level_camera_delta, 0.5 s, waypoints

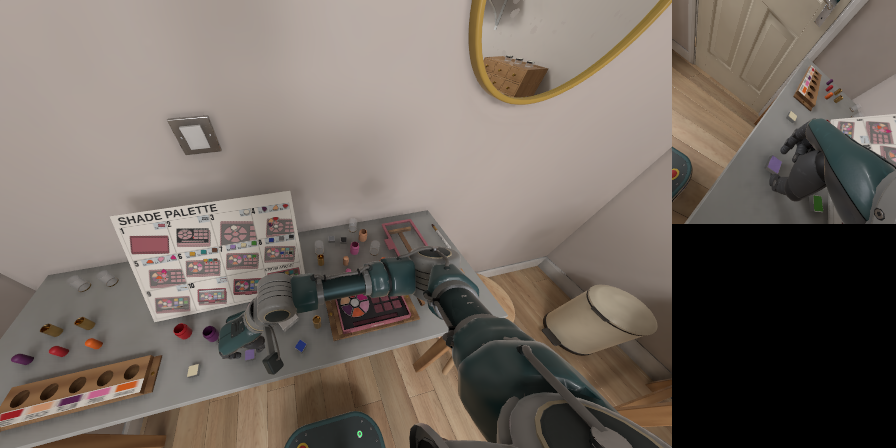R -210 596 150, 0 100 0, -96 0 -26, 20, tips 15 22 125, 15 71 126, 6 43 74, -9 40 66, -21 39 59. Base. Camera 630, 0 72 69, 100 0 0

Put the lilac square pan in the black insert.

R497513500499504500499t500500500i500500500m500500499r500500500l500500500 B500500500
